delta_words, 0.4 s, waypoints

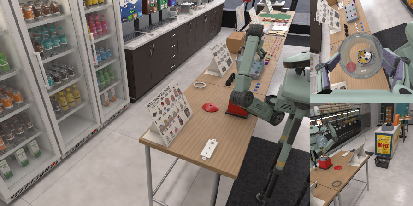R 597 517 1367, 31 76 58, 71 22 -67, 106. Base. Camera 998, -2 53 85, 100 3 0

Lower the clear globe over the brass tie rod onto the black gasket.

R right 4 down 91 away 73 tipnear 19 tipleft 1 close 12
